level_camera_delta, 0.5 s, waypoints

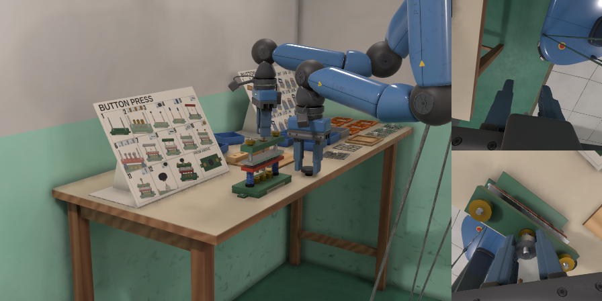R 109 333 1538, 0 100 0, -20 0 98, 27. L 202 370 1302, 0 100 0, 87 0 -49, 37. Base. Camera 502, 0 25 97, 100 0 0

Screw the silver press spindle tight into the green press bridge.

R500499500500512500515 L500500500500500500500 B500500500
